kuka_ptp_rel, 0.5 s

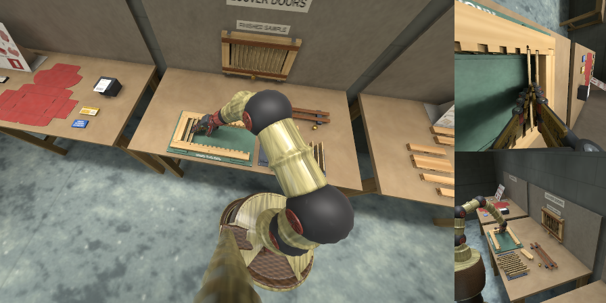R joints -33 14 57 75 84 38 -40, 492 495 39, -1 72 -70, 0 70 72, 5. Torso joints 267. Base. Head 11 66. Camera 36 207 846, 40 7 -91, 19 -98 0

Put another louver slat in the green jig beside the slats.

PTP_REL {A1 -0.01, A2 -0.04, A3 0.05, A4 0.00, A5 0.06, A6 -0.02, A7 -0.04}
GRIP(19.9)
